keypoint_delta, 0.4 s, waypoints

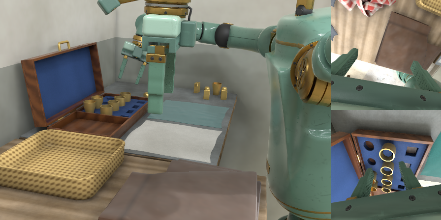R -115 306 1357, -29 92 -25, 96 29 -1, 53. L 3 152 574, 0 100 0, 14 0 99, 110. Base. Camera 411, 2 29 96, 100 -5 0

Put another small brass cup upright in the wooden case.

R567516575464468495459468431 L500500500500500500500500500 B500500500
